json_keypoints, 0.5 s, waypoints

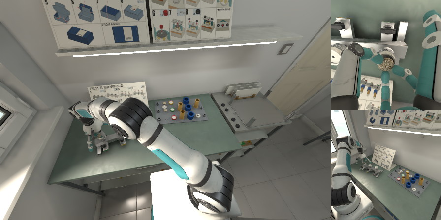R 479 526 116, 0 0 -100, 62 78 0, 27, tips 0 -22 133, 99 -32 139, 13 17 132, -13 17 132, -99 -32 140. Base. Camera 19 177 816, 65 -12 -75, -18 -98 0
{"arm": {"points": [478.9, 526.5, 235.6, 464.9, 507.9, 115.6, 493.9, 544.4, 115.6], "thumb": [0.0, -21.5, 132.7], "index": [99.2, -32.0, 139.5], "middle": [12.8, 17.2, 132.0], "ring": [-12.9, 16.6, 132.3], "little": [-98.7, -32.1, 139.7]}, "base": [0.0, 0.0, 0.000]}

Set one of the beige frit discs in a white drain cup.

{"arm": {"points": [478.6, 525.8, 226.5, 469.3, 513.2, 106.5, 488.9, 537.9, 106.5], "thumb": [0.0, -18.5, 131.7], "index": [99.6, -32.0, 139.3], "middle": [11.8, 15.9, 131.4], "ring": [-11.3, 15.3, 131.3], "little": [-99.3, -32.1, 139.6]}}
